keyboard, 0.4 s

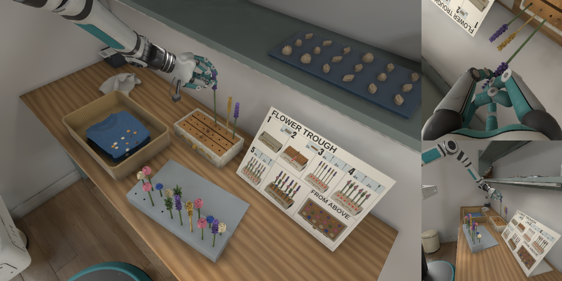R 17 503 700, 84 50 19, -21 -3 98, 19, tips 0 -9 146, -10 3 116, 13 18 146, -12 18 146, 20 7 91. Base. Camera 847, 1 76 65, 100 -2 0

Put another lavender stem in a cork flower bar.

> d30 f22 w27 k1 q3 j2 x14
